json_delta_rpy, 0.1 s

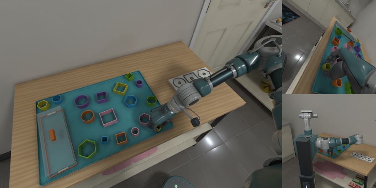R 395 -132 854, 1 -1 -100, 52 85 0, 23, tips 15 24 124, 24 61 126, 6 64 126, -10 40 66, -21 39 60. Base. Camera 289 151 1493, 36 -47 -80, -77 -64 3

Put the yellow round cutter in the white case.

{"arm": {"grip": 0.07, "thumb": {"thumb_x": 0.8, "thumb_y": 4.8, "thumb_z": -1.1}, "index": {"index_x": -0.9, "index_y": -1.2, "index_z": 0.1}, "middle": {"middle_x": 0.0, "middle_y": -1.9, "middle_z": -1.2}, "ring": {"ring_x": 0.2, "ring_y": -0.8, "ring_z": -2.4}, "little": {"little_x": -0.3, "little_y": 0.0, "little_z": -2.1}}}
